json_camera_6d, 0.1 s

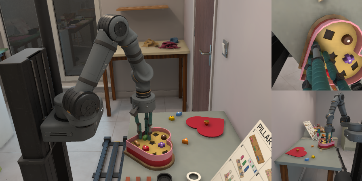R 44 204 1174, 6 92 38, 97 -14 18, 31. Base. Camera 696, -6 -92 -38
{"arm": {"position": [0.044, 0.204, 1.174], "rotation": [-0.223, -0.360, 0.906, 0.973, -0.139, 0.184], "gripper": 0.031}, "base": [0.000, 0.000, 0.000]}

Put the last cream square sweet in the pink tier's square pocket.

{"arm": {"position": [0.044, 0.201, 1.173], "rotation": [-0.222, -0.361, 0.906, 0.973, -0.138, 0.184], "gripper": 0.039}, "base": [0.000, 0.000, 0.000]}
